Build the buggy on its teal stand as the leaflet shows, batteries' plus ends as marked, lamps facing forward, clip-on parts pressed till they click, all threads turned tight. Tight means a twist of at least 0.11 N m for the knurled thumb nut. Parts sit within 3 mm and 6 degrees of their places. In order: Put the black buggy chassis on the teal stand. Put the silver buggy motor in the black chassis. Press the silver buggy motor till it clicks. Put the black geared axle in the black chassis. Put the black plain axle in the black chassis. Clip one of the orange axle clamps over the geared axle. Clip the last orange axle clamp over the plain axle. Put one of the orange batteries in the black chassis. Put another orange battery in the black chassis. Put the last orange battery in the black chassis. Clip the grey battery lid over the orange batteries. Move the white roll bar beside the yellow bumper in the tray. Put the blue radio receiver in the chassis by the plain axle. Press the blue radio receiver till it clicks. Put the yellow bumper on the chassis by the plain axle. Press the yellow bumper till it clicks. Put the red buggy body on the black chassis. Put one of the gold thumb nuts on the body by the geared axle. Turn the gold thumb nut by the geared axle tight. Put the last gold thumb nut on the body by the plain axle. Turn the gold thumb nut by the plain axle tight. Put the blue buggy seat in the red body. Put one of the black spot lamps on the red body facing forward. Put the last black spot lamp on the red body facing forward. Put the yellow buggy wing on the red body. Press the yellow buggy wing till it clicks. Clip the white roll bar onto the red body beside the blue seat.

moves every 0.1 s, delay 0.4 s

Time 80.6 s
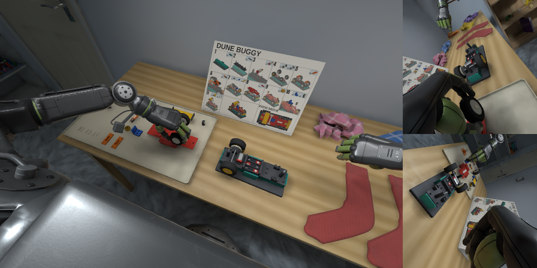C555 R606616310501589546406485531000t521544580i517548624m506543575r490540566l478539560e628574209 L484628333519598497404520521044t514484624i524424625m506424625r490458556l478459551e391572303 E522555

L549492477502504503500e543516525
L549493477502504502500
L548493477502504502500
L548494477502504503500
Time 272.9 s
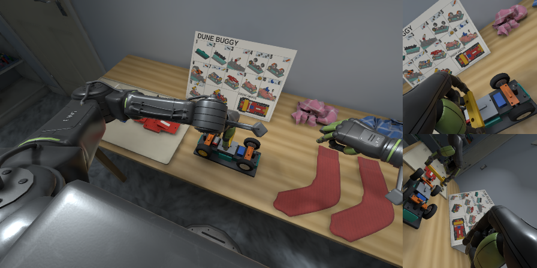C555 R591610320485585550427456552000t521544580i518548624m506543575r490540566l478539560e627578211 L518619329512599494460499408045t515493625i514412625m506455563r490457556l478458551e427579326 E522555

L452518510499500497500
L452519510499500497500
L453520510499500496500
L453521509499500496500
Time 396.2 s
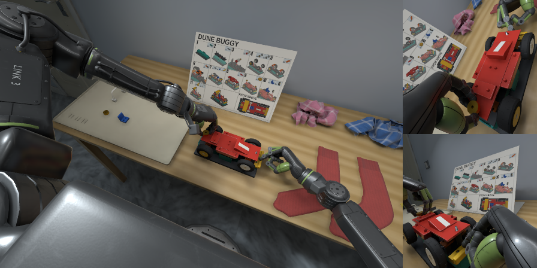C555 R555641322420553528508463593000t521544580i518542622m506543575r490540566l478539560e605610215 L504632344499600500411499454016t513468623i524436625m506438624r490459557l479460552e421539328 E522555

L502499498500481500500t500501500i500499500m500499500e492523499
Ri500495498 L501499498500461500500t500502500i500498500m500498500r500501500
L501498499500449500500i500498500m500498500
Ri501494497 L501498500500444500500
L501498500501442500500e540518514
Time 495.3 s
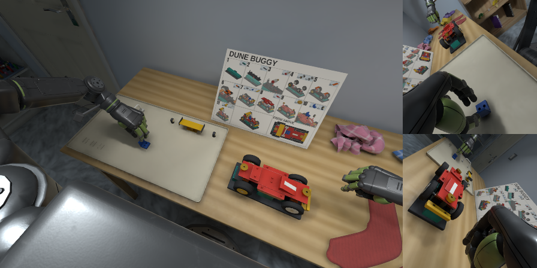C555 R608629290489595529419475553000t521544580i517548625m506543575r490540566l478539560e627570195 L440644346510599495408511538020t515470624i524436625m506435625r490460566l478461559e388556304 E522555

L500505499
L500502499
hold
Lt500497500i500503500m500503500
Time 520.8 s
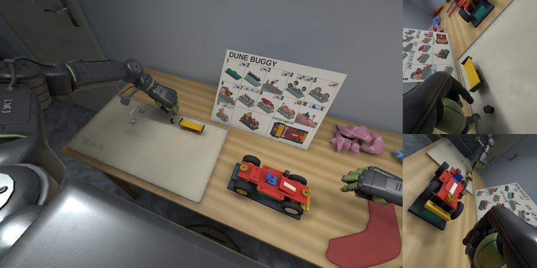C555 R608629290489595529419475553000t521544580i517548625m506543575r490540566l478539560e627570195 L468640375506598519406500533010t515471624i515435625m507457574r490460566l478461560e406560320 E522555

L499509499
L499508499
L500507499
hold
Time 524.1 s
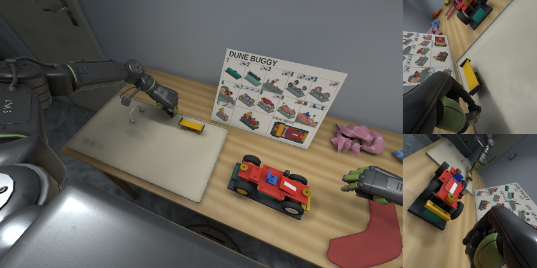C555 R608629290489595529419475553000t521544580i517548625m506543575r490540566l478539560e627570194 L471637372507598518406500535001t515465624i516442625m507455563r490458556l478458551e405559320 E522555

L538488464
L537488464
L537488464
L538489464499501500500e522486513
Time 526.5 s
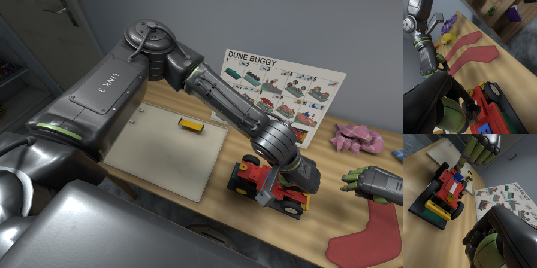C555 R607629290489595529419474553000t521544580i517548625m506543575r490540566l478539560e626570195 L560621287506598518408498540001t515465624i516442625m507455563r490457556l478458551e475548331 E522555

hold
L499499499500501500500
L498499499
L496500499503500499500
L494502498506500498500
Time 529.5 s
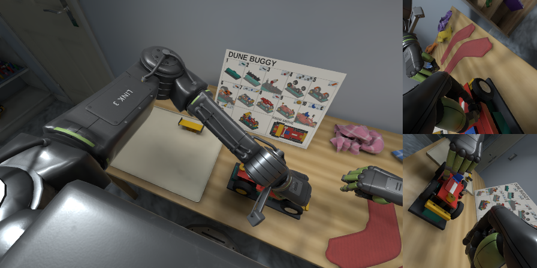C555 R607629290489595529419474553000t521544580i517548625m506543575r490540566l478539560e626570195 L560630286511595529409498541001t517464624i516442625m507455563r490457556l478458551e477559330 E522555

hold
Lt500496499i501504499
L498499500t500501500i500501500
Lt500502500i500498500
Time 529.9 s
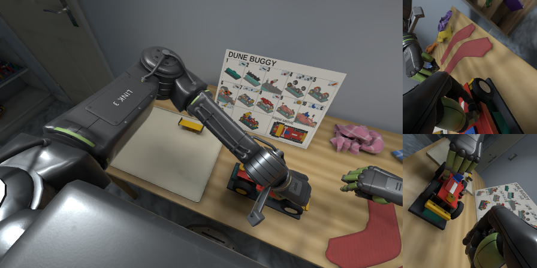C555 R607629290489595529419475553000t521544580i517548625m506543575r490540566l478539560e626570195 L559630286511595529409498541001t516464624i516441625m507455563r490457556l478458551e477559330 E522555

Lt500505500i499496500
Lt500506500i500495500m500500502r500501502l500501501
Lt499505500i499495500m500503504r500504503l501503503
Li500498500m499501507r500501505l501502505
Lm499500504r500501504l500501503
Lm500500503r500500507l500500502
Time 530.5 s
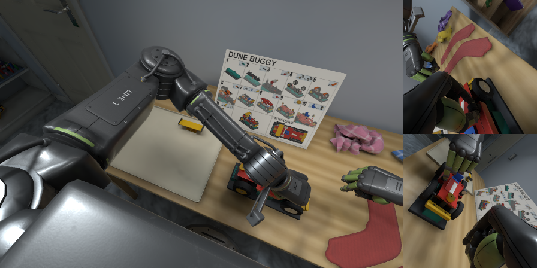C555 R607629290489595529419475553000t521544580i517548625m506543575r490540566l478539560e626570195 L559630286511595529409498541005t516467624i515438625m507455563r490457556l478458551e477559330 E522555

Lm500500502r500501505l500500502
L499498499r500500504
Lm500500502
L499496500m500500502r500500501l500500502
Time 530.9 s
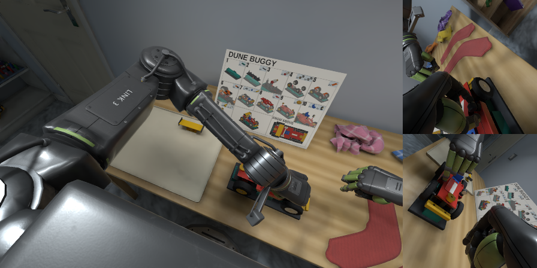C555 R607629290489595529419474553000t521544580i517548625m506543575r490540566l478539560e626570195 L559631286511595529409498541010t515471624i515435626m506457569r490459561l478461555e477559330 E522555

L499492500m500500502e501491501
L499486499m500500502e503486500
L499480499m500500502l501500501
L499482500
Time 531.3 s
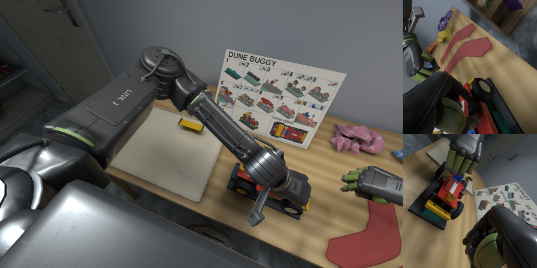C555 R607629290489595529419475553000t521544580i517548625m506543575r490540566l478539560e626570195 L559630286511595529409498541010t515471624i515435626m507457571r490460566l478461557e477558330 E522555

L498491500m500499502
hold
hold
hold
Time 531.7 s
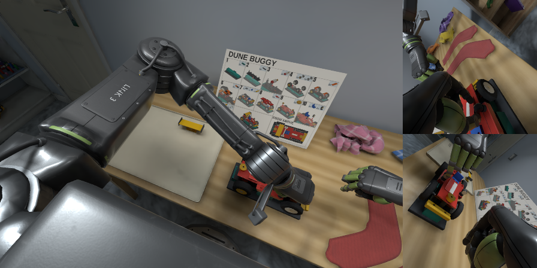C555 R607629290489595529419474553000t521544580i517548625m506543575r490540566l478539560e626570195 L559624286511595529409498541010t515471624i515435626m507457573r490460566l479461559e477552331 E522555

Lt500501500i500498500
L499499499t499510502i500488502m499499511
Lt499524502i501476502m498491531
Lt500535499i504467499m497458547
Lt501532497i508471497m498443539
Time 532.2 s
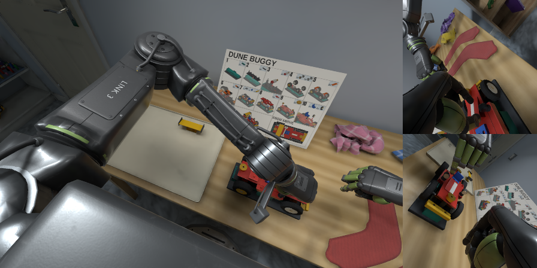C555 R607629290489595529419474553000t521544580i517548625m506543575r490540566l478539560e626570195 L559623286511595529409498541010t515471624i515435626m507456575r490460566l479461559e477552331 E522555

Lm502448519
Lt500509498m503471503
hold
hold
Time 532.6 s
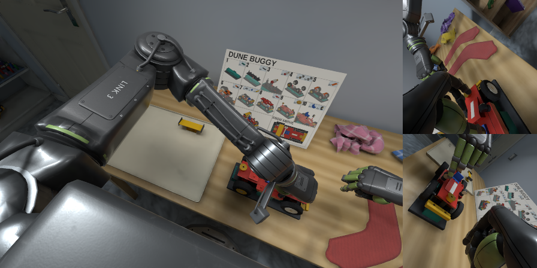C555 R607629290489595529419474553000t521544580i517548625m506543575r490540566l478539560e626570195 L559623286511595529409498541087t515507624i521398625m503412625r490460566l479461559e477552331 E522555

L492493508499494501500t500489501i500512501m500511500
L484488517498489502500
L478489524498485502500t500486501i500512500m500511500
L474494528498483502500t500488500i500510500m500512500
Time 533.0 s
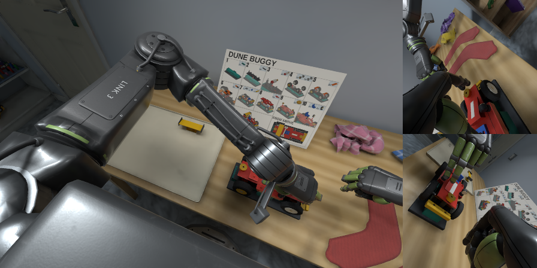C555 R607629290489595529419474553000t521544580i517548625m506543575r490540566l478539560e626570195 L559623286511595529409498541096t515512623i523394624m506394625r490460566l479461559e477552331 E522555

L473498530497482503500t500487500i500512500m500512500
L473499530497482503500t500488500i500512500m500512500e472497505
L473500530497482503500t500498500i501500500m500501500e472496504
L472501530497482503500t500493500i500502500m500503500r500500498l500500499e471497503
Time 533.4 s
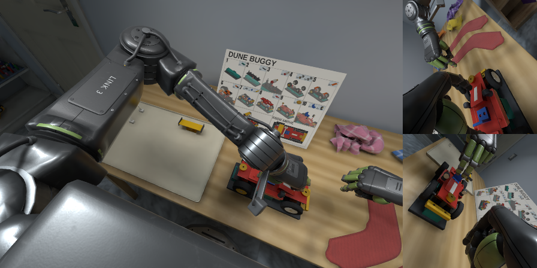C555 R607629290489595529419474553000t521544580i517548625m506543575r490540566l478539560e626570195 L551619296502596527402496521073t515497625i523409625m506408626r490460566l479461559e467550333 E522555

L472502529497482502500t500501500m500501500r499500500l500500501e473500501
L472502530497482502500t500496500i500505500m500504500r500500499l500500499e473501500
L472502530496482502500t500499500m500504500r500500501l500500501e473499499
L472502531496482501500t500496500i500501500m500502500
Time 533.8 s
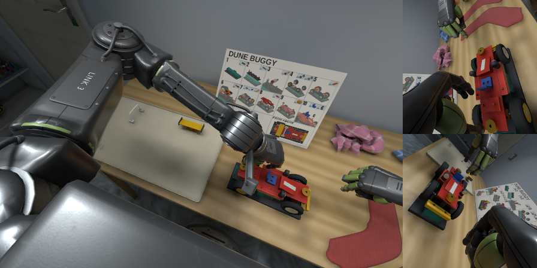C555 R607628290489595529419474553000t521544580i517548625m506543575r490540566l478539560e626569195 L539619309492597521400492495056t515488625i524417626m506417626r490460566l479461559e454549335 E522555

L472503530497482501500t500501500
L473503530497482501500t499500500i500501500
L473504530496482501500t500501500i500501500m500501500
L472504531496482500500
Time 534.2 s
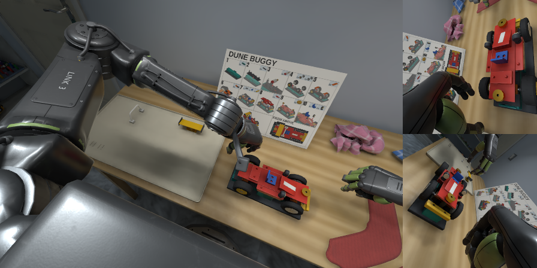C555 R608629290489595529419475553000t521544580i517548625m506543575r490540566l478539560e626570195 L528621322485598512406489469049t515485625i524421626m506421626r490460566l479461559e442549335 E522555

L471504531496482500500e477501495
L471504530496482500500e479499494
L472505530497482499500e481500494
L472506530497482499500
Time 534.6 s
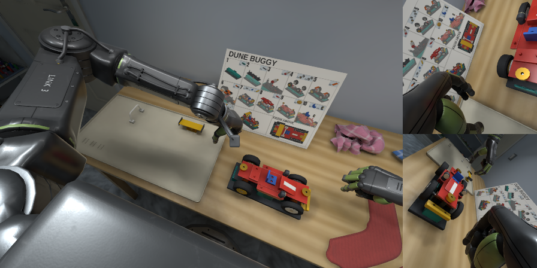C555 R608629290489595529419474553000t521544580i517548625m506543575r490540566l478539560e626570195 L516623335482598502417486445048t515485625i524422626m506422626r490460566l479461560e430551333 E522555

L472506530497482499500
L472507530497482499500
L472509529497482498500
L473511527497483498500
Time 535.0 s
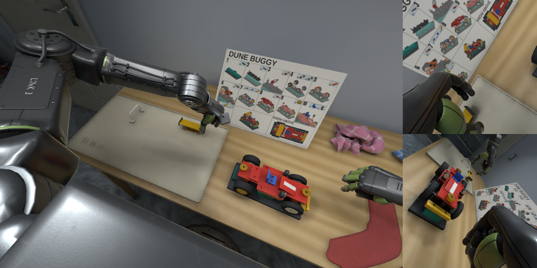C555 R608629290489595529419474553000t521544580i517548625m506543575r490540566l478539560e627570195 L505625348484598491435483426048t515485625i524422626m506422626r490460566l479461560e422551330 E522555

L479514521497487499500
L486516513498491499500e500503500
L494510505500495499500e500502500
L498502501
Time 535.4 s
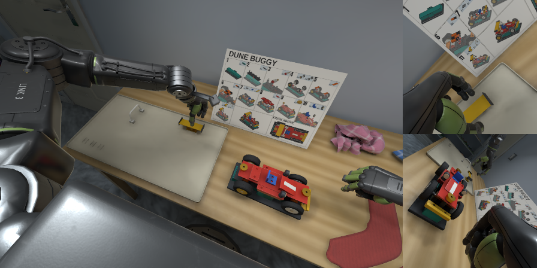C555 R608629290489595529419475553000t521544580i517548625m506543575r490540566l478539560e627569194 L494629360490598483456480413048t515485625i524422626m506422626r490460566l479461560e416553327 E522555

L499499499
hold
hold
hold
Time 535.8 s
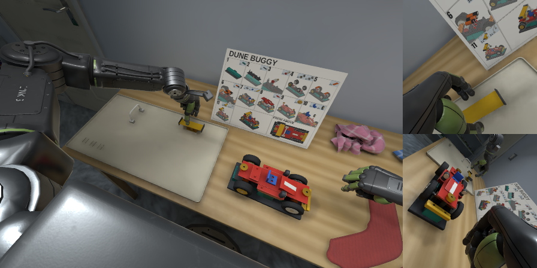C555 R608628290489595529419475553000t521544580i517548625m506543575r490540566l478539560e627569194 L490634363492598480464479409048t515485625i524422626m506422626r490460566l479461560e415554327 E522555

L500499499
L501499499
hold
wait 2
L498507499
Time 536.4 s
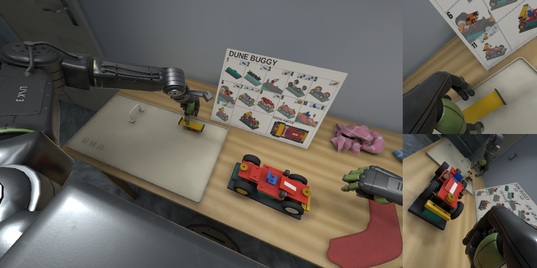C555 R608628290489595529419475553000t521544580i517548625m506543575r490540566l478539560e627569194 L491634363492598480463479409048t515485625i524422626m506422626r490460566l479461560e416554327 E522555

L498516500
L498520500
L498518500500501501500
L498514499
L499510499500500500500
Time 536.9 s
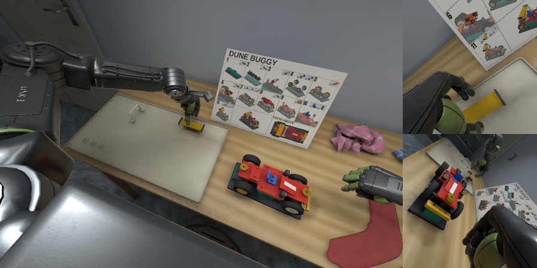C555 R608628290489595529419475553000t521544580i517548625m506543575r490540566l478539560e627569195 L490636363492598480463479409048t515485625i524422626m506422626r490460566l479461560e416556327 E522555

L499508499
L499507499
L499504499
hold
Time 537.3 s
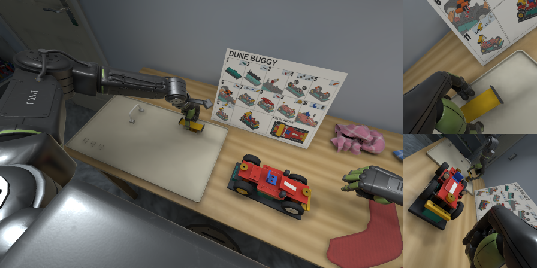C555 R608628290489595529419475553000t521544580i517548625m506543575r490540566l478539560e627569194 L490644364491598480463478410048t515485625i524422626m506422626r490460566l479461560e418559327 E522555

hold
Lt500495500i500506500m500506500
hold
Lt500495500m500506500
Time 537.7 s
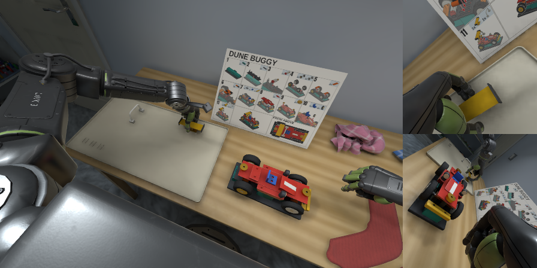C555 R608628290489595529419475553000t521544580i517548625m506543575r490540566l478539560e627569194 L490646363492598480463478410048t515485625i524422626m506422626r490460566l479461560e418561327 E522555

Lt500495500i500506500m500506500
Lt500496500i500506500m500506500
Lt500495500i500506500m500506500
Lt500495500i500506500m500506500
Lt500495500i500506500m500506500
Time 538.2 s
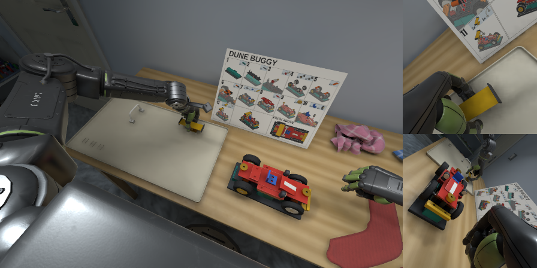C555 R608628290489595529419475553000t521544580i517548625m506543575r490540566l478539560e627569194 L490646363492598480463478410036t515480625i524428626m506429626r490460566l479461560e418561327 E522555

Lt500500499i500501500m500506500
Lt500497499i500503499m500501499
Lt500492498i499504498m500502498r500500499l500500499
Lt501489498i499505498r500500497l501500497
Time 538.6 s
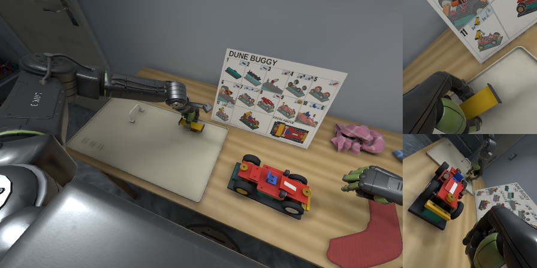C555 R608628290489595529419475553000t521544580i517548625m506543575r490540566l478539560e627569194 L490646363492598480463478410026t515476625i524434626m506436626r490460566l479461560e418561327 E522555

Lm500503499
L499496500t501492499r500500497
L499493500r500500497l500500498
L499488499l500500498
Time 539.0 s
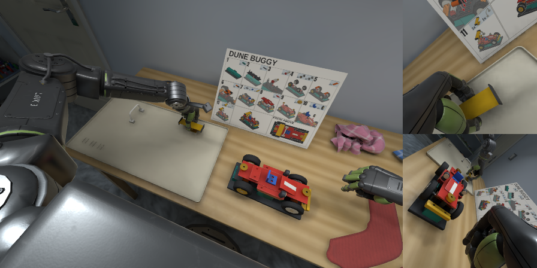C555 R608628290489595529419475553000t521544580i517548625m506543575r490540566l478539560e627569194 L490646363492598480463478410023t515475624i524436625m506437625r490460566l479461559e418561327 E522555

L500484499e498490500
L500478500r500500497l500499498
L500477500
L499485499
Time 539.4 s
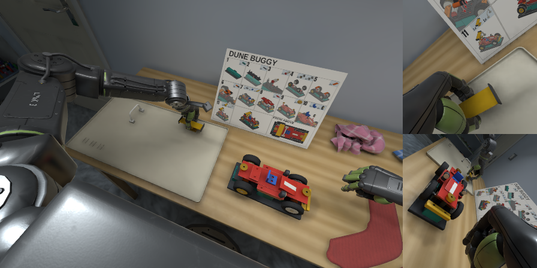C555 R608628290489595529419475553000t521544580i517548625m506543575r490540566l478539560e627569194 L490644364491598480463478410022t515473624i524435625m506437625r490460562l479461556e417559327 E522555

Lr500499499l500499499
L499498499
hold
L501498498500501500500r499499499l500500499
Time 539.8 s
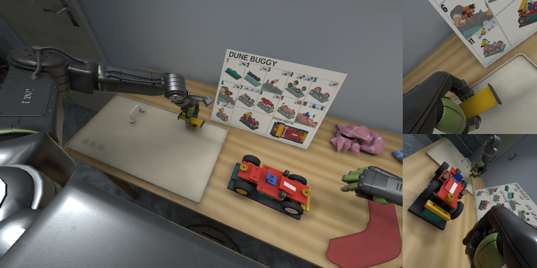C555 R608629290489595529419475553000t521544580i517548625m506543575r490540566l478539560e627570195 L490636364492598480463478410022t515473624i524435625m506438625r490460559l479460553e416556327 E522555

L508494491500508499500
L516490482501514499500
L520489477501518499500
L521489475501519499500
